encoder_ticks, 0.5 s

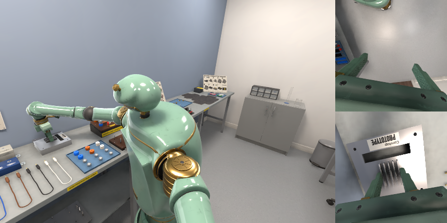R joints 75 59 -43 55 112 -136 16, 516 -593 52, -13 -5 -99, -38 92 0, 43. L joints 101 72 -78 121 137 -122 92, 433 331 123, 1 0 -100, -1 100 0, 110. Torso joints 226. Base. Camera 334 519 627, -49 -79 -37, -86 50 7
2907,2719,1559,2679,3322,497,2232,43,3199,2866,1158,3430,3602,659,3097,110,226,0,0,2048

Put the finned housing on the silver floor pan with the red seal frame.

3124,2762,1359,2735,3574,329,2455,32,3197,2867,1158,3430,3600,661,3096,110,227,0,0,2048
